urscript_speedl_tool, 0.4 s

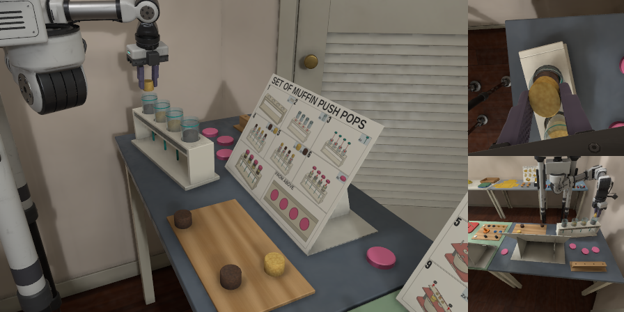R -262 341 1167, -12 98 17, 82 0 57, 31. Base. Camera 550, 0 45 89, 100 0 0

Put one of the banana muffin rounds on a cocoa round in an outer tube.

speedl(in_tool([-0.006, 0.000, 0.024, 0.00, 0.00, 0.00]), a=5)
rq_move(187)
set_base([0.000, 0.000, 0.000])
